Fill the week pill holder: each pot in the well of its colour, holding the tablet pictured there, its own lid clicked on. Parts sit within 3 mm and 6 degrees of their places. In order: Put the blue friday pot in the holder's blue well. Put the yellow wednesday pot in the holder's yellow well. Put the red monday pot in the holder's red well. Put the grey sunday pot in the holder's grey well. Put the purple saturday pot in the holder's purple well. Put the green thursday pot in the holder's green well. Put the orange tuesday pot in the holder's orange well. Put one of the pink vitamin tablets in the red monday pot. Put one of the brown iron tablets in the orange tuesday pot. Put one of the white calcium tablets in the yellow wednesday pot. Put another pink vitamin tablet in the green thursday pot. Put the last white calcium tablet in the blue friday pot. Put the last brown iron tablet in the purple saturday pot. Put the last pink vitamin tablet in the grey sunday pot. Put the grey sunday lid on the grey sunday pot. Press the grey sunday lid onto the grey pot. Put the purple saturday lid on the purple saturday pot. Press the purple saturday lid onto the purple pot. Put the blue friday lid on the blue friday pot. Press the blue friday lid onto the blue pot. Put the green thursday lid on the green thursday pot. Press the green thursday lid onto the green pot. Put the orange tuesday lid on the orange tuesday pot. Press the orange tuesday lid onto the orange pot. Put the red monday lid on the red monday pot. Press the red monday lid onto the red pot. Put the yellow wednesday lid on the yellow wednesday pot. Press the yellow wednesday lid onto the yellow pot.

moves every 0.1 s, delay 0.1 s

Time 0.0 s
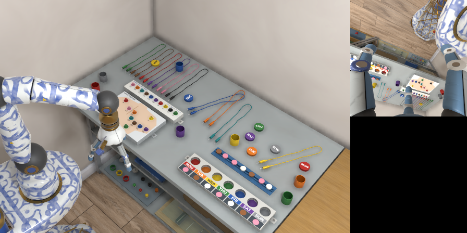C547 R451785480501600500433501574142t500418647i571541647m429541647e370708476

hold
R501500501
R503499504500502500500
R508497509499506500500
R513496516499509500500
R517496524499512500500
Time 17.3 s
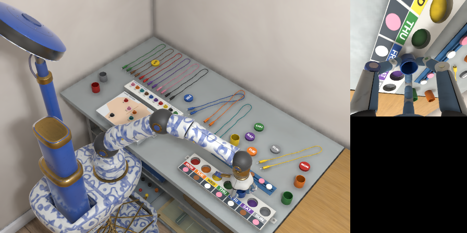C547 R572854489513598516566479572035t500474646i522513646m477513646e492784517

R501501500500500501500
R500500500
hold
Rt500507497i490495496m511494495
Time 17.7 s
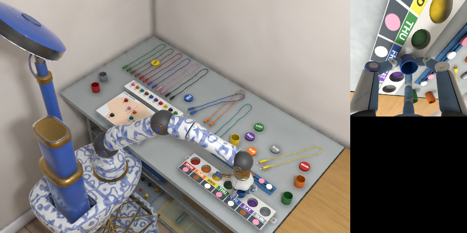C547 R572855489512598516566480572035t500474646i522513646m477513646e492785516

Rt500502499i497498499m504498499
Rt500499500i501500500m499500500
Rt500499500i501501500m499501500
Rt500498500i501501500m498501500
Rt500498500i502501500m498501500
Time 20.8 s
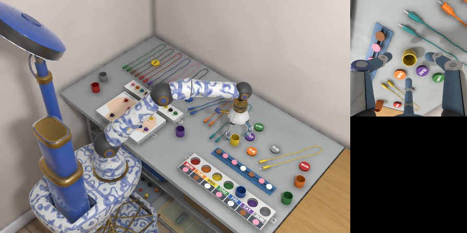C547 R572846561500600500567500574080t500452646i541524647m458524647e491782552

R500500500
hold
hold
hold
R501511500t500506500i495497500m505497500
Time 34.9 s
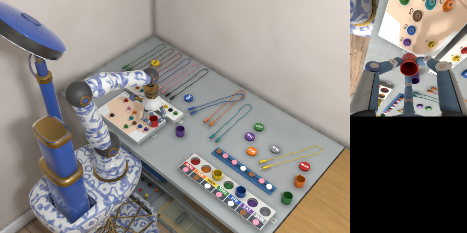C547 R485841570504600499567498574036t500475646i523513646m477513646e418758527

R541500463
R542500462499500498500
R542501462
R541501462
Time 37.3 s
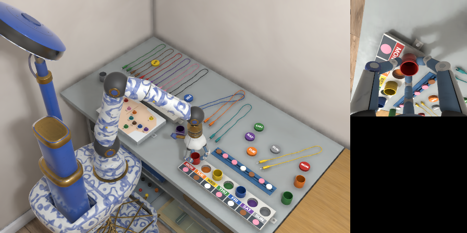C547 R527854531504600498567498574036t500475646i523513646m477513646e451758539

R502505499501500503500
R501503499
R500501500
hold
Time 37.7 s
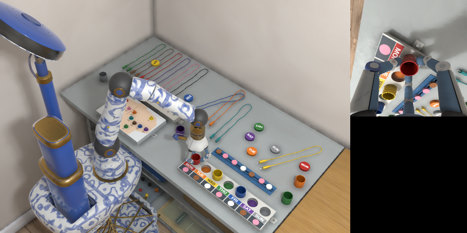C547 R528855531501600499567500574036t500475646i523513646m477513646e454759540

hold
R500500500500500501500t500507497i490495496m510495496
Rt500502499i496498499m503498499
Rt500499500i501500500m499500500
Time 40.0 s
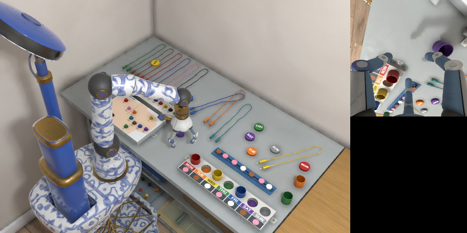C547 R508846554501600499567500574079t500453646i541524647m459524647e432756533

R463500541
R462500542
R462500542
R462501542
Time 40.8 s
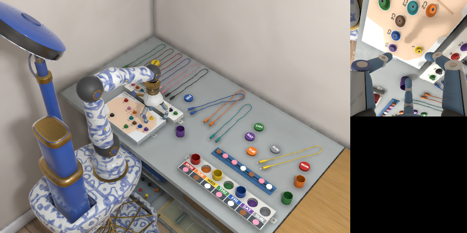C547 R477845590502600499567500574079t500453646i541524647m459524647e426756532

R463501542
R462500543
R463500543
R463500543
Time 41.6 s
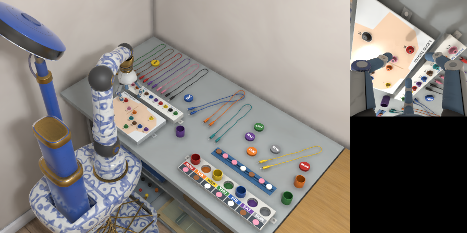C547 R445845625501600499568500574079t500453646i541524647m459524647e437757551

R462501543
R463500543e511514542
R463500543
R463501543
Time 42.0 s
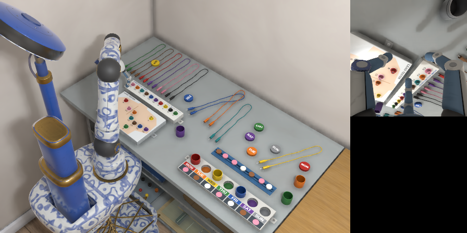C547 R430845644501600499568500574079t500453646i541524647m459524647e441763568

R462501542
R464501540
R468502536
R476503528
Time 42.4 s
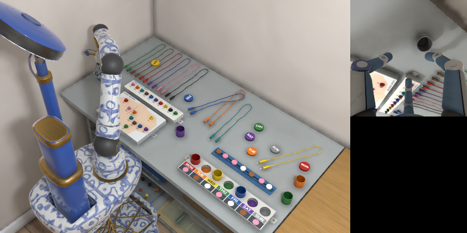C547 R415845661501600499568500574079t500453646i541524647m459524647e438773586

R484503520
R492502510
R497501503
hold
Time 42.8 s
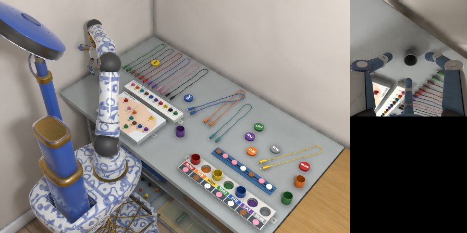C547 R409846668501600499568500574079t500453646i541524647m459524647e436777591

R500500500
hold
hold
R504511501t500505500i495497500m505497500
R506522503t500511500i490495500m510495500
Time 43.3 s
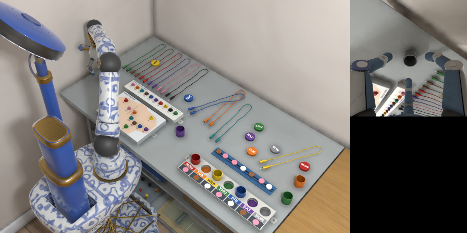C547 R409848668500600500568500574077t500454646i541523647m459523647e436777591

R506525503t500512500i490494500m510494500
R503521501t500512500i490494500m511494500
R501512500t500511500i490494500m511494500
Rt500511500i489494500m511494500
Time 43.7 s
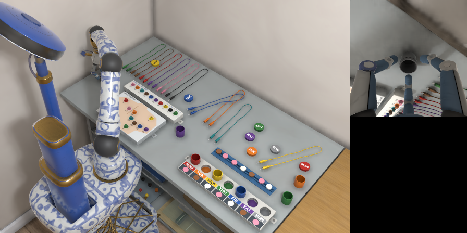C547 R411857669500600500568500574048t500469646i528516647m472516647e437778593

R500500500t500502500i498499499m502499499
Rt500504499i494497498m506496498
R500498500t500508497i490494496m511494495
R500487500t500511496i486492495m514492494
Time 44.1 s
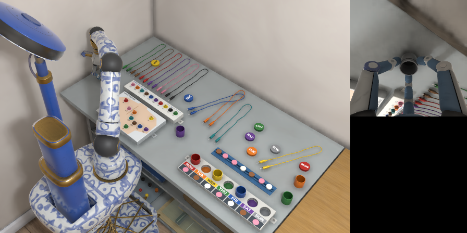C547 R411857669500600500568500574037t500474646i524513646m477513646e437778593

R502475498
R509466489
R518463479
R527473469
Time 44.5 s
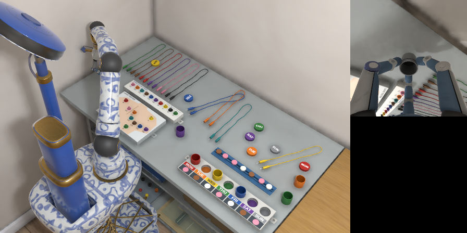C547 R415844664500600500568500574036t500474646i523513646m477513646e438773586

R533487462
R536496458
R537498456
R537500457499501500500
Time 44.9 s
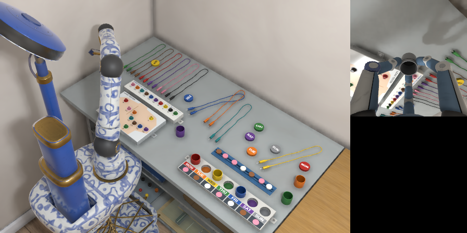C547 R429840647500600501568499574036t500474646i523513646m477513646e441763568

R537500456
R537500457
R537500457
R537500457
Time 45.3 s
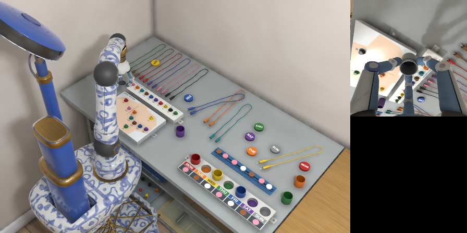C547 R444841629500600501568499573036t500474646i523513646m477513646e436757550

R537500457
R537500457499500500500
R537500457
R536500457
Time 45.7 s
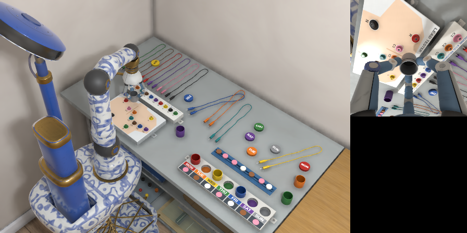C547 R459841611500600501568500573036t500474646i523513646m477513646e429756538

R537500457
R537500457
R537500457
R537499457
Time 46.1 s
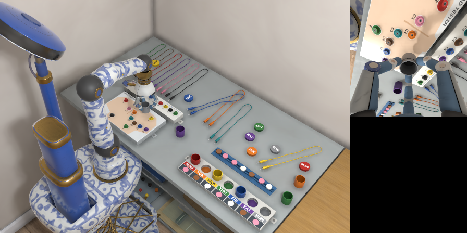C547 R474841592500600501568499573036t500474646i523513646m477513646e425756531

R537499457e495500498
R536500458499500500500
R537500458
R538500457
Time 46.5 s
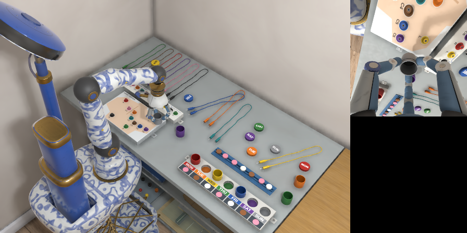C547 R489840574499600501568500573036t500474646i523513646m477513646e424756530

R538500457
R537500458
R538500457
R537500457
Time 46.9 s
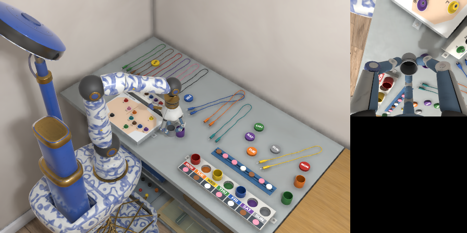C547 R504840556500600500568500573036t500474646i523513646m477513646e430756533

R538500457
R538500457500500499500
R538500457
R535500459
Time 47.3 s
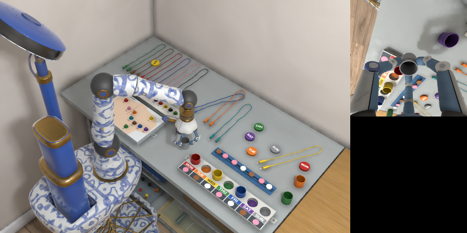C547 R520840537500600501568499573036t500474646i523513646m477513646e441756536

R532501464
R525501472
R518500480
R510500489
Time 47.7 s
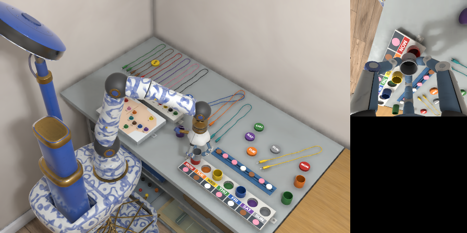C547 R530841525500600501568500573036t500474646i523513646m477513646e452758538

hold
hold
hold
hold
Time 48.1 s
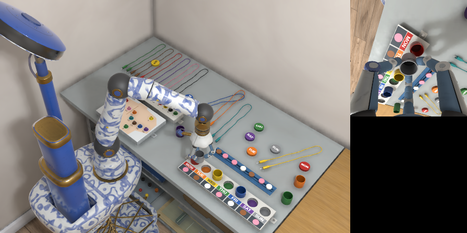C547 R531841524500600500568500573036t500474646i523513646m477513646e453758538

B500496500
B500489500
Ri487494494m512492495 B501480500
B501473500
B501466499
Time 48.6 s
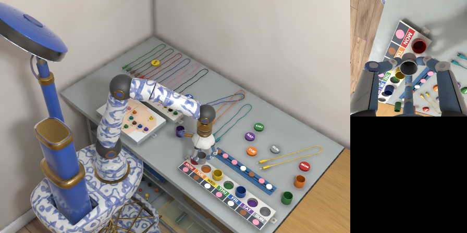C547 R535841520500600500568500573036t500474646i523513646m477513646e458758533

B501459499
B502454500
B502450500
B502446499
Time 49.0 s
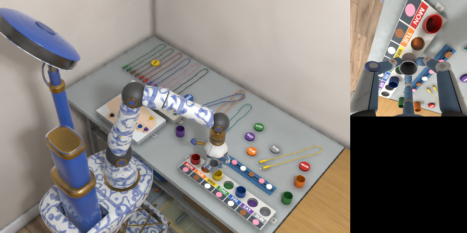C547 R548841509501600500568500573036t500474646i522513645m477512646e473758521

Ri488493495m513494495 B501443499
B501442500
B502441500
B502443499
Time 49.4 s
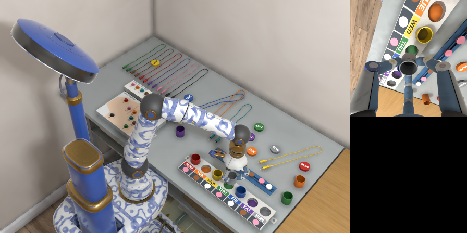C547 R567841492500600500568500573036t500474646i523513645m477513646e491758505

B502445499
B502449499
B502453500
B501459500
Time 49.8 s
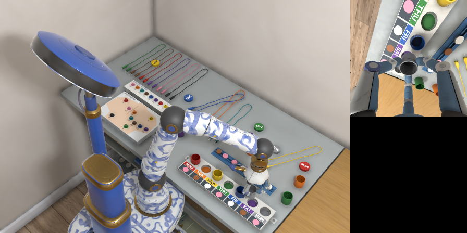C547 R584841477500600500568500573036t500474646i523513645m477513646e508758490

B501465500
B501472499
B501479500
R499499501 B500487500
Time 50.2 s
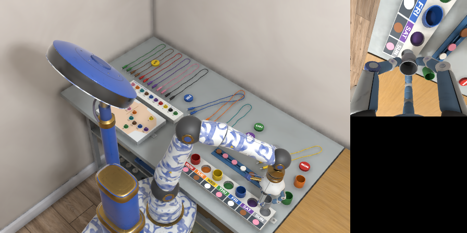C547 R595841468500600500569500573036t500474646i523513645m477513646e517758482

hold
hold
hold
hold
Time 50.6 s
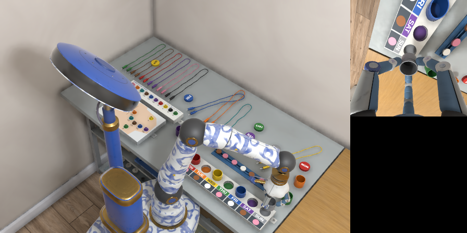C547 R596841467500600500568500573036t500474646i523513645m477513646e518758481

hold
R499501500
R496508502499500498500
R493515503499500495500
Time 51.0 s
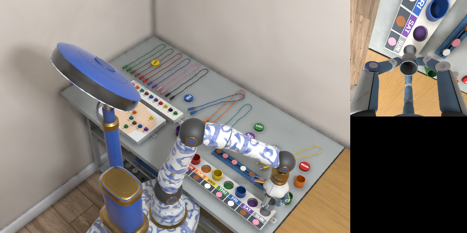C547 R596841467501600500569500573036t500474646i523513645m477513646e517758481

R491517504499500494500
R492515503499500495500
R495509502499500497500
hold
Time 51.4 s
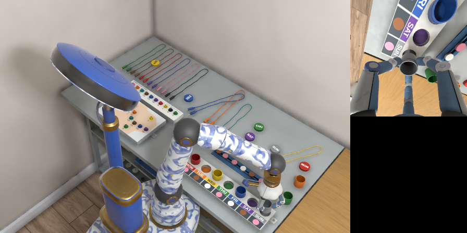C547 R593848468508600498568496573036t500474646i523513645m477513646e512757480

Rt500508497i491494496m511495496
Rt500506498i493495497m509496497
hold
hold
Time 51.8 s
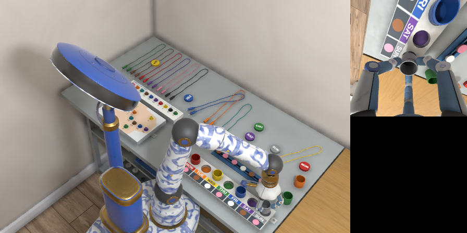C547 R593848468509600498568496573037t500474646i524513646m477514646e512757480

R503505501499500500500t500507497i490495496m510495496
R505509501497500500500t500509497i489494496m511494496
R504510501t500510496i487493495m513493495
R501507500
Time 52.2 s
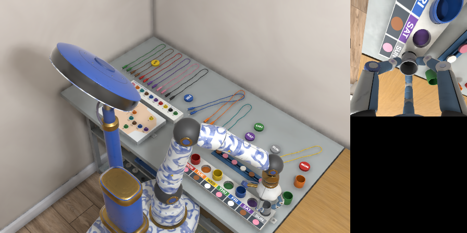C547 R594851468508600495568498573036t500474646i523513646m477514646e514757481

R499504500500500501500
R499504500500500502500t500509497
R501505500501500504500
R503507500502500506500
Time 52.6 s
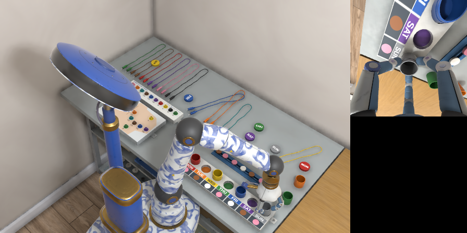C547 R594853468506600495568499573036t500474646i523513646m478514646e517758482

R503507500501500505500
R501505499500500503500
hold
hold
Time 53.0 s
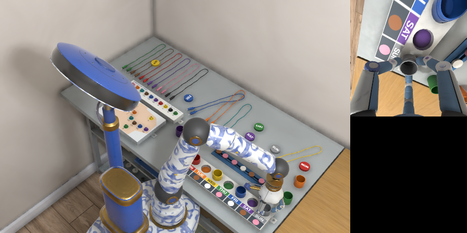C547 R595855468500600497568503573036t500474646i524513646m478514646e521759483

hold
Rt500507498i490495497m509494497
Rt500502499i497498499m503498499
Rt500499500i501500500m500501500
Rt500499500i501501500m499501500
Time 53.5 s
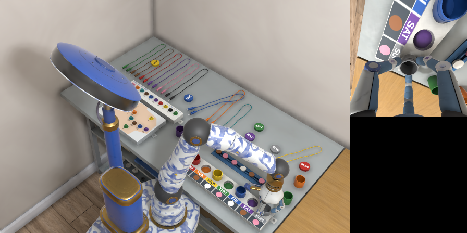C547 R595855468500600497568502573038t500473646i524513646m477514646e521759483

Rt500498500i501501500m499501500
Rt500498500i502501500m498501500
Rt500496500i503502500m497502500
Rm497502500
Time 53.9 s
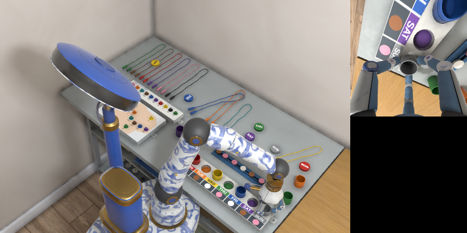C547 R595855468500600497568502573044t500470646i527515646m475515646e521759483

Rt500497500m497501500
Ri501501500
Rm498500500
Rt500499500
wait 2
R499488502t500494500i505504500m495503500
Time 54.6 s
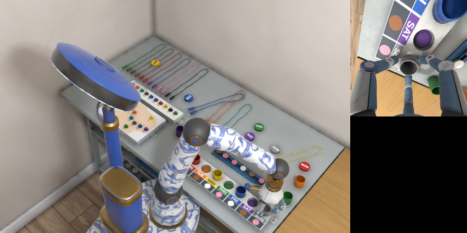C547 R595855468500600497568502573050t500467646i529516646m471516647e521759483

R495478506t500489500i510506500m490506500
R484476519t500487500i512507500m488507500
R473481533
R466489541
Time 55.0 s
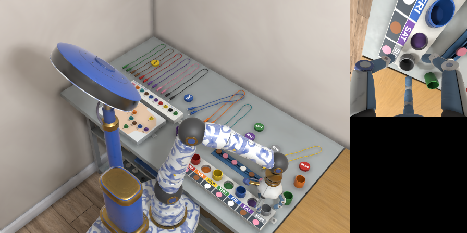C547 R590848474500600497568502573073t500455646i538522646m461522647e511757481

R465496542501500501500
R464500543
R463500543
R463500543
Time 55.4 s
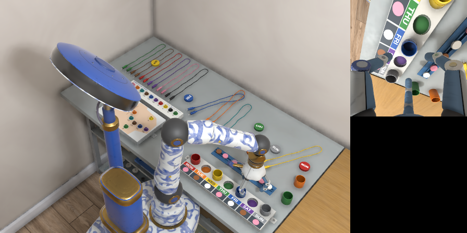C547 R576846492500600497568502573079t500453646i541524646m459524647e499756477

R463500543
R464500542
R464500543
R464501544
